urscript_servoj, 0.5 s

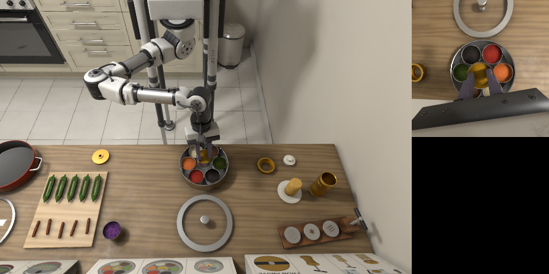R joints 53 91 -80 127 78 -88 -116, 692 78 103, 35 6 -93, 16 -99 0, 27. Torso joints 630. Base. Camera 1132 40 883, -55 5 -83, 6 100 2
servoj([0.9331, 1.5937, -1.4022, 2.2170, 1.3636, -1.5315, -2.0273])
rq_move(191)
set_torso([0.630])
set_base([0.000, 0.000, 0.0000])

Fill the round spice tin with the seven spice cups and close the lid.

servoj([0.9341, 1.5812, -1.4230, 2.2230, 1.3410, -1.5234, -2.0223])
rq_move(182)
set_base([0.000, 0.000, 0.0001])
